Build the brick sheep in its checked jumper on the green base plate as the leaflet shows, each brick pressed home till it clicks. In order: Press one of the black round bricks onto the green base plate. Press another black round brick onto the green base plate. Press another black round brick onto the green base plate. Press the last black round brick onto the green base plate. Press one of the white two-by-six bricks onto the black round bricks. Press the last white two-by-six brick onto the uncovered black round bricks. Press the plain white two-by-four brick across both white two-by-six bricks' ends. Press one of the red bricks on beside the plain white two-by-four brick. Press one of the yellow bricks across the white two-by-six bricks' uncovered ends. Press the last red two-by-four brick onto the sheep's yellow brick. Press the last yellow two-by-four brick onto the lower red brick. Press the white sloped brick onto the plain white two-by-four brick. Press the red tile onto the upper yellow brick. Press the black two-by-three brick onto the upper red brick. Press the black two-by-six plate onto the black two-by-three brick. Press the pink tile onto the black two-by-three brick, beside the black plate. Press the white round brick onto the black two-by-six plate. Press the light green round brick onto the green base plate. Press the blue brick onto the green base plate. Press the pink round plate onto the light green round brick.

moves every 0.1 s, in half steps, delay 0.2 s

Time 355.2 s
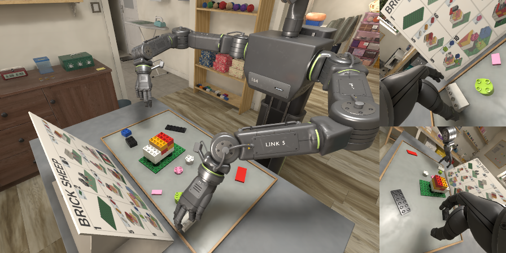C537 R455601429500600500511500401044t513511605i520568605m505568605r492534556l482533550e488554516 L500622316500600500571500571076t513505604i520417605m505417605r492466556l482468550e592564337

L502530502
L502530502t500497500i500503500m500503500
L502524502t500495500i500505500m500505500
L502518502t500495500m500505500
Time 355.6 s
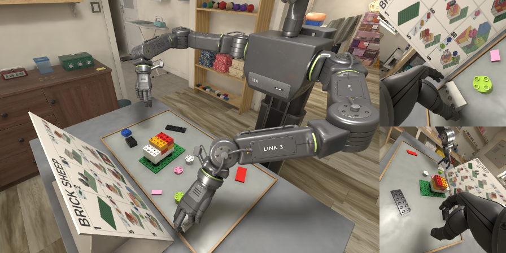C537 R455601429500600500511500401044t513511605i520568605m505568605r492534556l482533550e488554516 L500626316500600500571500570076t513505604i520417605m505417605r492466556l482468550e591566337

Lt500495500i500504500m500505500
Lt500495500i500504500m500505500
Lt500495500i500505500m500505500
L504500499t499500500i500504500m500501500
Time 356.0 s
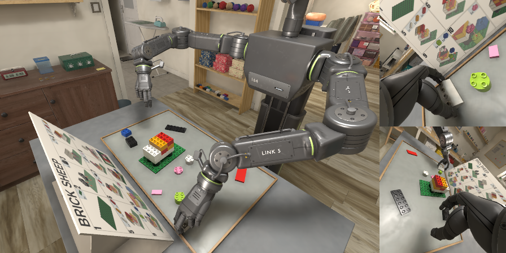C537 R455601429500600500511500401044t513511605i520568605m505568605r492534556l482533550e488554516 L500629316500600500571500570064t513499605i520423605m505423605r492466556l482468550e591567337

Lt500496500i500501500m500502500
L504496501t500488500i500503500m500504499r500500498l500499498
L505482505500498500500t501481499i499506500m500507499l501500498
L507468515500494500500i499508500m500508499r500500497l501500498e503478497
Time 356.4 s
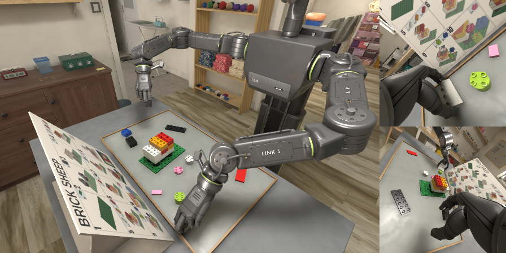C537 R455601429500600500511500401044t513511605i520568605m505568605r492534556l482533550e488554516 L500629316500600500571500570061t513497604i520424605m505425605r492466555l482467550e591568337

L517464541500482500500t501482499i499510500m500510499l501500498
L527470568500468500500m500511499r500500498
L537482590500458500500r500500498l500500498
L542492603500452500500t501482499r500500498l500500498e487484505
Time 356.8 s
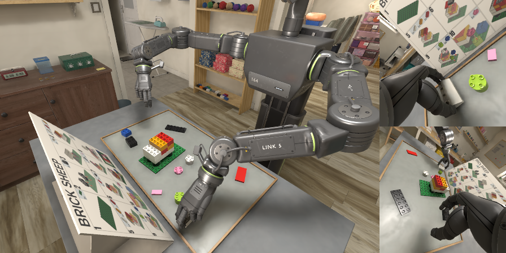C537 R455601429500600500511500401044t513511605i520568605m505568605r492534556l482533550e488554516 L501625321500600500566500575059t513496604i520425605m505425605r492466552l483467547e592564337

Re500500498 L543500609500450500500e474474512
Re499502496 L543502611502448500500m500510499r500500498l500499498e458458522
Re500500498 L542504614502448500500e442436534
L543506611502448500500e427414549
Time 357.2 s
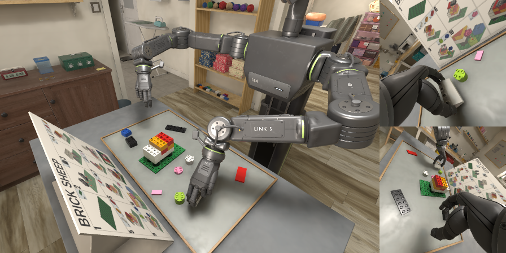C537 R455601429500600500511500401044t513511605i520568605m505568605r492534556l482533550e488554516 L508624339499600500542500591059t513496604i520425605m505425605r492466550l482467545e590561338

L542508605500450498500r500499498l500499499e420408563
L542512595500454498500e422416571
L534520570500464498500e434442564
L525526546500478498500e450462552
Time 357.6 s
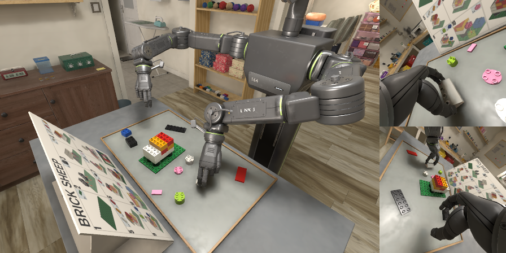C537 R455602429500600500511500401044t513511605i520568605m505568605r492534556l482533550e488554516 L513626356499600500517500598059t513496604i520425605m505425605r492465548l482465543e579548345

L515522523e469482534
Lr499499499l500499499
hold
hold
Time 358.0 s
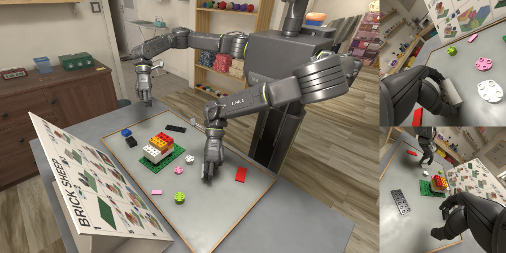C537 R455602429500600500511500401044t513511605i520568605m505568605r492534556l482533550e488554516 L516629360500600500511500599059t513496604i520425605m505425605r492465548l482465543e573543351

L502500500
hold
R506498499t500497500i500502500m500503500 Lt500486499i500507500m500507499
R515498486500502500500t500492500i500508500m500508500 L502498500t500495500i500502500m500503500
R528498469500502502500t500486500i500513500m500513500e495492485 Lt500501500i500499500m500499500
R547500446499504504500t500487500i500513500m500513500e490488476 Lt500501500i500498500
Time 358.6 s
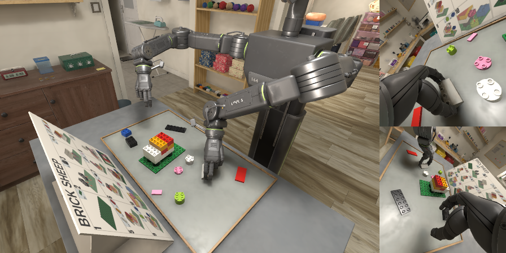C537 R455601429500600500511500401047t513510605i520569605m505569605r492534556l482533550e488554516 L516629360500600500510500599059t513496604i520425605m505425605r491464547l482464542e572543352

R565500426499506506500e488484466 Lt500501500i500498500m500498500
R582502410499508506500e485480452 L504498499t500502500i500498500m500498500
R592502397499510506500 L504494499t500506500i500495500m500494500r500500501l500501501
R597502392498510509500 L507478494t500505500i500496500m500496500r500502503l501503502
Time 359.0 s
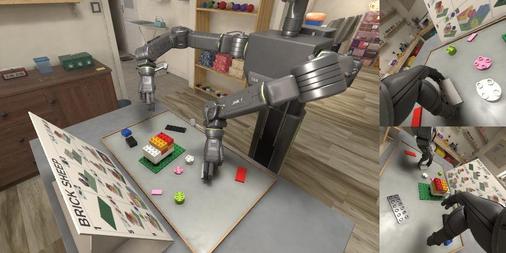C537 R462602421498600500509500400075t513496605i520583605m505583605r492534556l482533550e487552512 L515629360500600500510500599063t513498604i520423605m505423605r491464547l482464542e572543352

R600504389498510509500 L511460487500502500500r500501505l501502504e512462499
R600510389498510509500 L521446475500516500500r500501503l501501505e531436491
R600516389497510507500 L528438461500532500500t500499500r500500502e552428478
R600524389497510507500 L538438449500544500500r500500502l500500503e579440458
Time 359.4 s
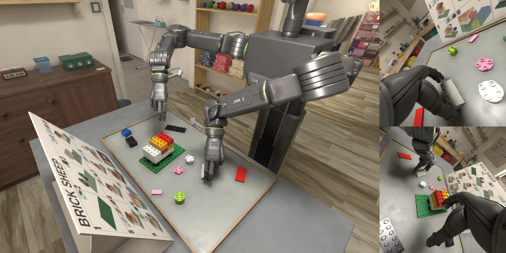C537 R476603405494600500504500400076t513495605i520584605m505584605r492534556l482533550e484548499 L516626359500600500511500599073t513504604i520418605m505419605r491466551l482467545e574538351

R598532390499510506500 L544442439500550500500e598458443
R597538392500510508500 L547446434500552500500r500500502e611474438
R595542393500510508500 L547450434500554500500r500500502l500500501e622496434
R593546395498510509500 L547450434500554500500e634518431
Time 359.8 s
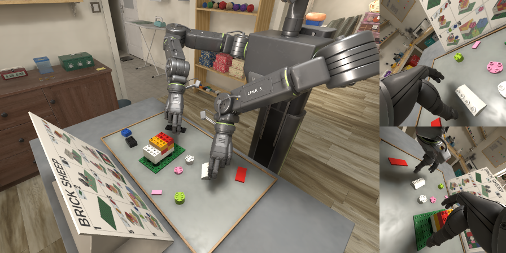C537 R491607388490600501499500400076t513495605i520584605m505584605r492534556l482533550e484547480 L521617351500600500533500594072t513503604i520418605m505419605r491466553l482467549e588530344

R592548397498510509500 L546450432500554500500e639536436
R587550403497510507500 L546450430500554500500r500500501e641548444
R579550415499508506500 L546452432500552500500e631540461
R561548433499506504500 L542456439498544500500
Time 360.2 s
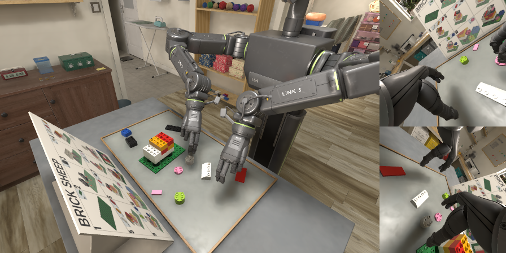C537 R505614371486599501494501400076t513495605i520584605m505584605r492534556l482533550e488550460 L528609341500600500559499581072t513503604i520418605m505419605r491466555l482467550e609533334

R541542456499504504500 L536464451498534500500
R521530477 L522474469
L511484485500510500500
L503494495500504500500
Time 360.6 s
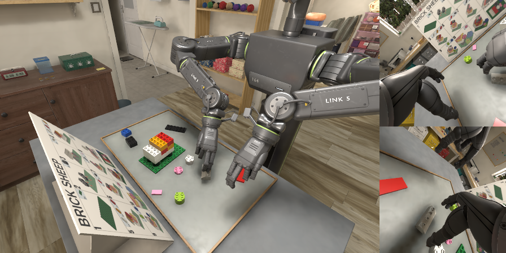C537 R515621361483599502490500400076t513495605i520584605m505584605r492534556l482533550e493555448 L535603331500600500576500565072t513503604i520418605m505419605r491466555l482467550e625537331

hold
L500498502
hold
hold
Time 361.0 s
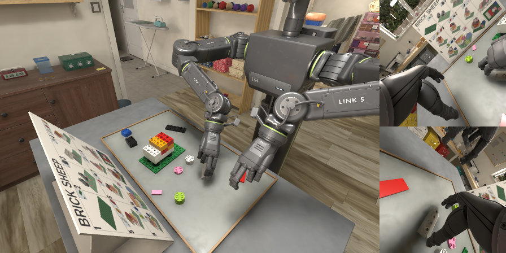C537 R516623360483599502490500401076t513495605i520584605m505584605r492534556l482533550e493556447 L536602330500600500578500563072t513503604i520418605m505419605r491466555l482467550e626537331

L501498504
R499498504
R497498507 L499498506
hold
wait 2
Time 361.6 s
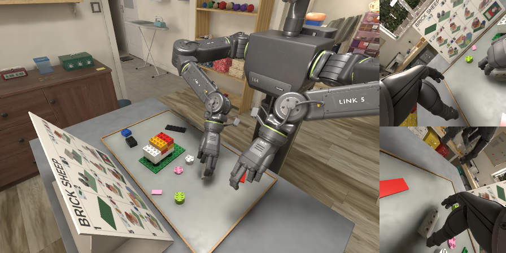C537 R515623360483599502490500401076t513495605i520584605m505584605r492534556l482533550e493556448 L535602330500600500578500563072t513503604i520418605m505419605r491466555l482467550e626537331

hold
R500506502
R500514502
R500524500
R500530500
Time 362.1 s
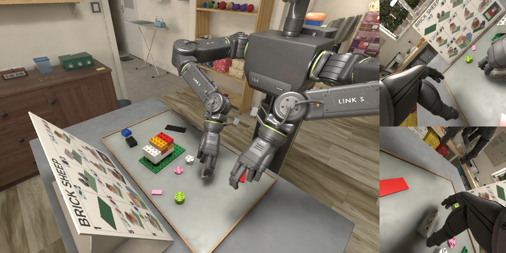C537 R515623360483599502490500401076t513495605i520584605m505584605r492534556l482533550e493557448 L535601330500600500578500563072t513503604i520418605m505419605r491466555l482467550e626537331

R500532502
R500530502t500502500i500498500m500497500
R500524502t500504500i500495500m500495500
R500518502m500495500
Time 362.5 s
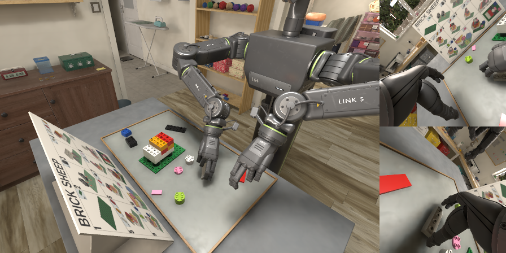C537 R515629360483599502490500401073t513497605i520582606m505582605r492534556l482533550e494560447 L535602330500600500578500563072t513503604i520418605m505419605r491466555l482467550e626537331

Rt500503500i500496500m500495500
Rt500503500i500496500m500495500
Rt500503500i500496500m500495500
Rt500503500i500496500m500495500
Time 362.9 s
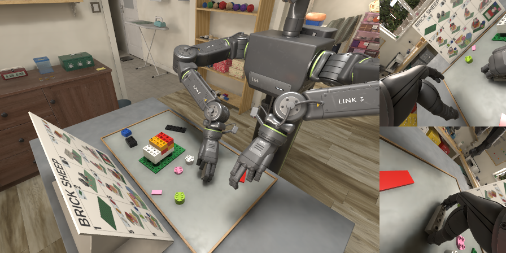C537 R515631360483599502490500401064t513500605i520577606m505576605r492534556l482533550e494561447 L535601330500600500578500563072t513503604i520418605m505419605r491466555l482467550e626537331

Rt500498500i500496500m500501500
R501496504t499500500i500501500m500499500
R499480504t500508500i500498500m500497499r500500499l501500499
R493460506500496500500t500515500i499495500m500493499r500500497l501500498
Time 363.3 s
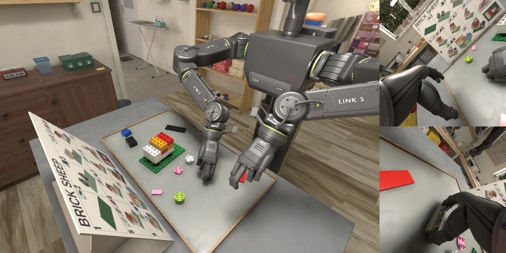C537 R515631360483599502490500401063t512499605i520575605m505575605r492534556l482533550e494562447 L535602330500600500578500563072t513503604i520418605m505419605r491466555l482467550e626537331

R477440509500484500500t501518500i499492500m500491499
R458428514500468500500i499492500l501500498
R439428520502456500500t501517500i500490500m500490499r500500498l500500498
R425430523500450498500r500500498
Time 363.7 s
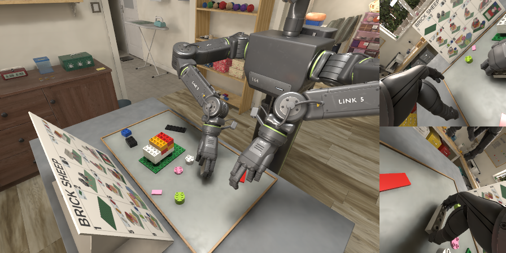C537 R513624361483598501496500400059t513502605i520574605m505574605r492534553l483533548e492557450 L535602330500600500578500563072t513503604i520418605m505419605r491466555l482467550e626537331

R417434525500448498500r500500498l500500498
R413436524500448498500
R411442524500448500500i499492500r500500498l500501498
R409448524500446500500
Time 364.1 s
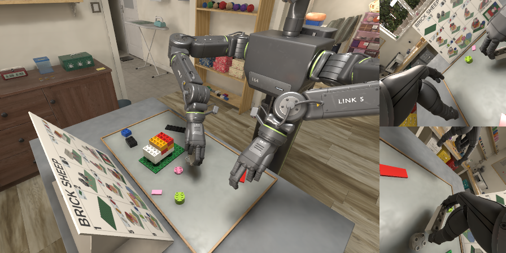C537 R500613364484599497523501403059t513502605i520573606m505573605r492534551l482533546e488551459 L535601330500600500578500563072t513503604i520418605m505419605r491466555l482467550e626537331

R406460527500446500500
R402470528498446500500r500501498l500501498
R400482529498446498500
R400490529498446498500
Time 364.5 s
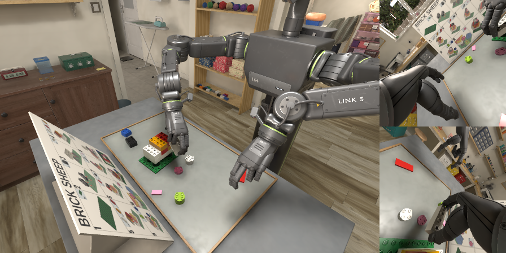C537 R485606367485599493549501413059t513502605i520573606m505573605r492534549l482534544e486555463 L535601330500600500578500563072t513503604i520418605m505419605r491466555l482467550e626537331

R404504528500448500500
R415520523500452500500t500518499r499501499
R440536517500466500500
R470544511
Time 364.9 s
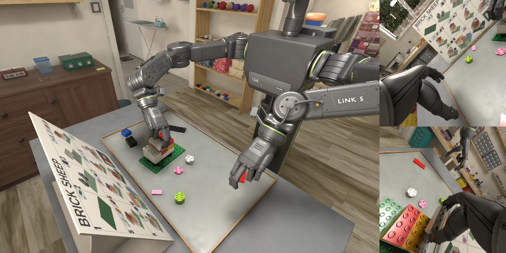C537 R468607371489599488573500431059t513502605i520573606m505573605r492535547l482535543e489561457 L535601330500600500578500563072t513503604i520418605m505419605r491466555l482467550e626537331

R489536507
hold
hold
hold
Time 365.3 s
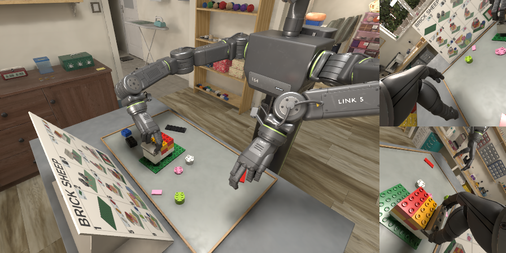C537 R465612371490599487576499436059t512502604i520573606m505573605r491535547l482535543e492564451 L535601330500600500578500563072t513503604i520418605m505419605r491466555l482467550e626537331

hold
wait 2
R505498503
hold
hold
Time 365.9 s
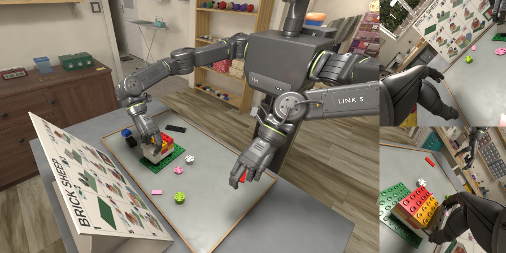C537 R465613371490599487576500436059t512502604i520573606m505573605r491535547l482535543e492564451 L535601330500600500578500563072t513503604i520418605m505419605r491466555l482467550e626537331

R503498503
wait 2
R506498507
R508500508
R508504508
R506506507
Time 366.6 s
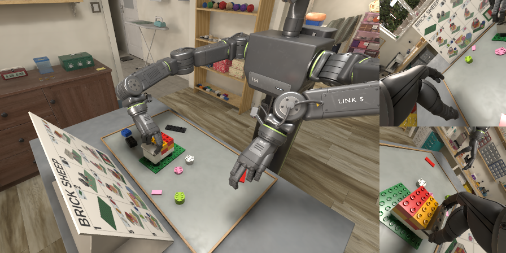C537 R466613371489599487576500435059t512502604i520573606m505573605r491535547l482535543e491564452 L535601330500600500578500563072t513503604i520418605m505419605r491466555l482467550e626537331

R505506505
R505506503
R503506503
R503508503
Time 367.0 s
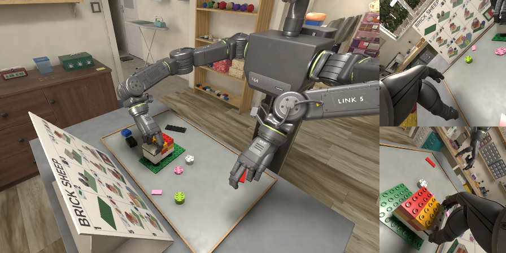C537 R466614372489599487576500435059t512502604i520573606m505573605r491535547l482535543e491565453 L535601330500600500578500563072t513503604i520418605m505419605r491466555l482467550e626537331

hold
hold
hold
R502502502
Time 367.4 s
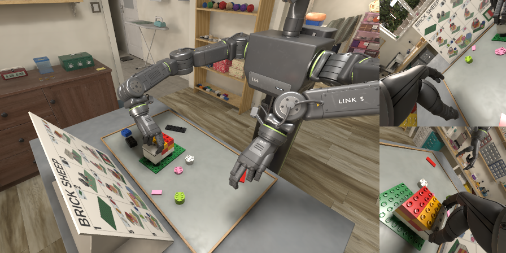C537 R467614372489599487576500435059t512502604i520573606m505573605r491535547l482535543e491565453 L535601330500600500578500563072t513503604i520418605m505419605r491466555l482467550e626537331

R502502500
R502502500500498500500
R502502500
hold
Rt501513500i500494500m500493499
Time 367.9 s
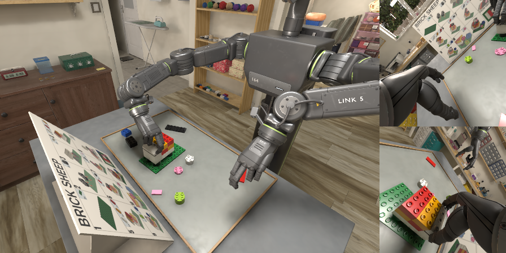C537 R467614372490599487577500436059t512502604i520573606m505573605r491535547l482535543e491565452 L535601330500600500578500563072t513503604i520418605m505419605r491466555l482467550e626537331

R502500502t500505500i500498500m500498500
R502498502t500499500i500501500m500501500
R501496504t500499500i500502500m500502500
Rt500499500i500502500m500502500
Rt500499500i500503500m500503500
R503496503t500496500i500506500m500506500r500500501l500500501
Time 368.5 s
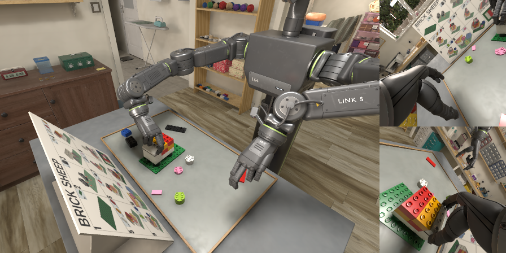C537 R467614372490599487577500436063t513499604i520575606m505575605r491535547l482535543e491565452 L535602330500600500578500563072t513503604i520418605m505419605r491466555l482467550e626537331

R503490503t500497500m500506500r500498503l501498502
R503484503t500499500r500499505l500498504e502488498
R503474503r500499503l500499503e501484494
R502468502502500498500t500504500i500498500m500497500r500500505l500500505e505478487
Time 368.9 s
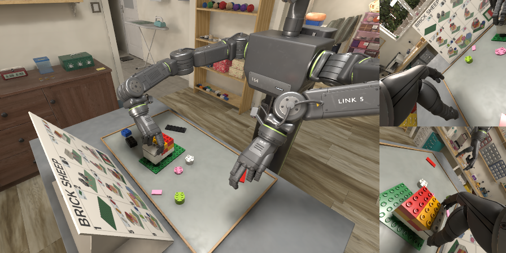C537 R467614372490599487577500436072t512496604i520581606m506581605r491534549l482534544e491564452 L535601330500600500578500563072t513503604i520418605m505419605r491466555l482467550e626537331

R509464496505500497500t500507500i500492500m500491500
R516466488507500494500i500490500m500493500
R524474480507500494500t500506500i500496500m500495500
R529486475507500494500t500503500i500501499m500499500
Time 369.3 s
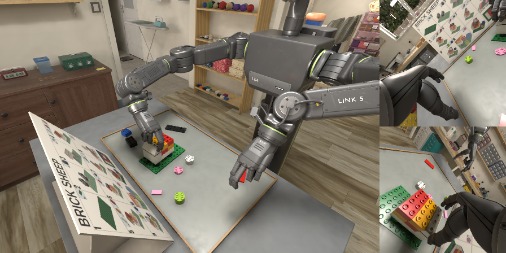C537 R467609371491599488577500436062t513501604i520576606m505576605r491534555l482533550e492561450 L535602330500600500578500563072t513503604i520418605m505419605r491466555l482467550e626537331

R528500477507500494500t500507500i500499500m500497500
R524508480t500503500m500498500
R518514488503500497500t500505500i500497500m500498500
R513518495t500500501m500499500
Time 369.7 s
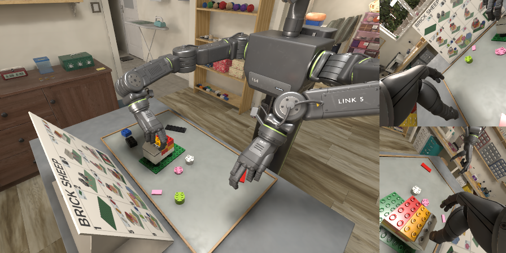C537 R471607367494600492577500436053t513507604i520573605m505572605r491534555l482533550e496560444 L535601330500600500578500563072t513503604i520418605m505419605r491466555l482467550e626537331

R508524500t500499500
R505528503
R505528503
R503530503
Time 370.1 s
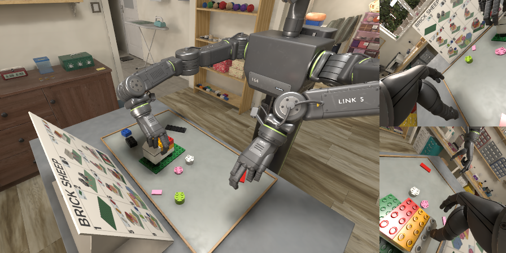C537 R472610366495600494577500436050t513508605i520570605m505571605r491534555l482533550e498562441 L535601330500600500578500563072t513503604i520418605m505419605r491466555l482467550e626537331

R501534504
R498536502t502503501
R498532502
Rt503504501
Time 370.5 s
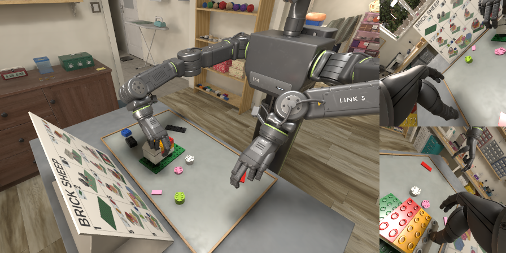C537 R473612366493600494577501436053t511505604i520570605m505571605r491534555l482533550e499563440 L536601331500600500578500563072t513503604i520418605m505419605r491466555l482467550e626537331

R495516505t503506501
R492502508
R490484510t504507502
R490468512t504507501
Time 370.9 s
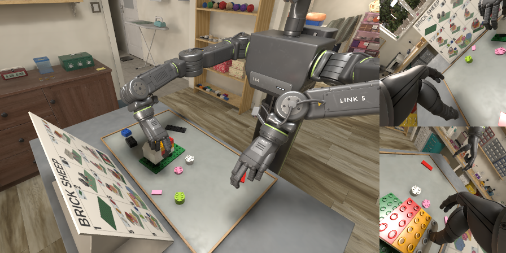C537 R473612365492600495577503436053t511505604i520570605m505571605r491534555l482533550e499562439 L536601330500600500578500563072t513503604i520418605m505419605r491466555l482467550e625537331

R496462511
R500460510t500499500
R504472509t498497499
Rt498496499
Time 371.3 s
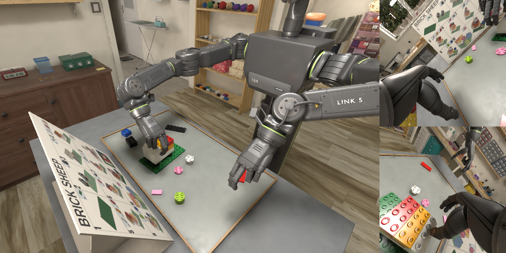C537 R471608366494600494577501436046t515512605i520570605m505571605r491534555l482533550e497561442 L535602330500600500578500563072t513503604i520418605m505419605r491466555l482467550e626537331

hold
R501498504
hold
hold
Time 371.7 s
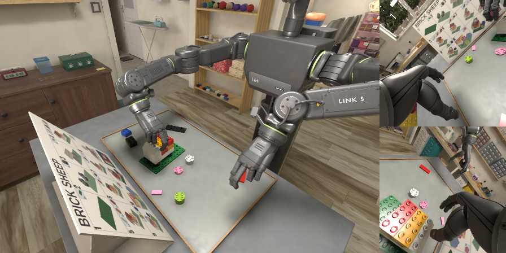C537 R471606366495600494577500436050t513508604i520570605m505571605r491534555l482533550e497560442 L535601330500600500578500563072t513503604i520418605m505419605r491466555l482467550e626537331

hold
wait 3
R504500507
hold
hold
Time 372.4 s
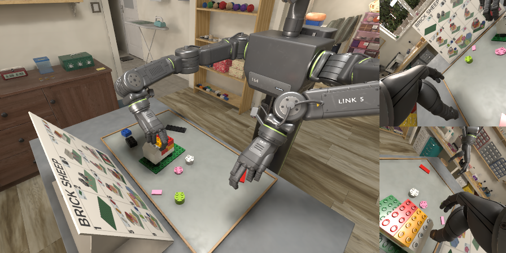C537 R471606366495600494577500436050t513508604i520570605m505571605r491534555l482533550e497560442 L535601330500600500578500563072t513503604i520418605m505419605r491466555l482467550e626537331

hold
hold
hold
R503498503 Lt500501500i499499500m499505500
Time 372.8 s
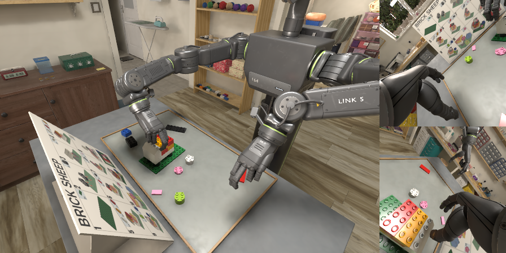C537 R471606367495600494577500436050t513508604i520570605m505571605r491534555l482533550e496560443 L535601330500600500578500563072t513503604i520418605m505419605r491466555l482467550e626537331

Lt500504500i497496500m499522494
Lt500506499i495494499m499540476
Lt500506499i494495499m500537462
Li496497499
hold
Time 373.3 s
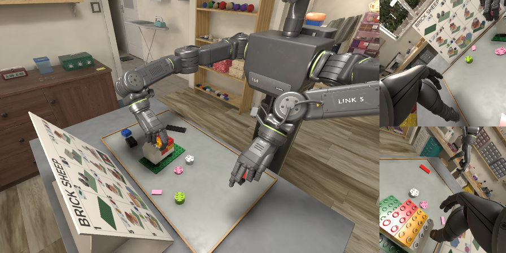C537 R471606367495600494577500436050t513508604i520570605m505571605r491534555l482533550e497560443 L535601330500600500578500563061t513508604i515412604m504458582r491466555l482467550e626537331

Lt500501500m501502494
Lm500500495
R503496505 L501500506500502500500t500493501i500502501
R505484513 L505510515500514500500t500489498i499508501
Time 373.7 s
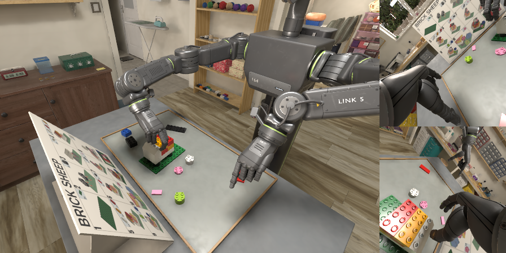C537 R471606367495600494577500436050t513508604i520570605m505571605r491534555l482533550e497560442 L535601330500600500578500563061t512511603i513411604m505464564r491466555l482467550e626537331

R505472523500502500500t500503500i500497500m500497500 L509520529500528500500t500488494i500511496
R509464549500512500500t500505500i500498500m500498500e448480589 L513530540500540500500t500488488i500511492
R515466577502524500500t500510500i499495500m500496500r500500499l501500499 L517534549500546500500t500490489i500511487
R519478604502536498500t500502500i500499500m500499500r500500501l501500500 L518536551500550500500t500497498i500505497e521530493
